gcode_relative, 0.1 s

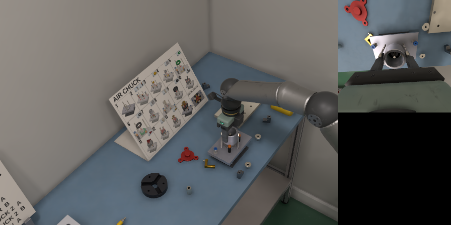R 628 148 109, 0 1 -100, 34 -94 -1, 57. Base. Camera -197 790 1256, 65 -31 -70, -51 -85 -9

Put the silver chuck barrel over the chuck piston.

G91 G1 X0.1 Y0.1 Z-6.6 A0.0 B0.0 C0.0 S46.0
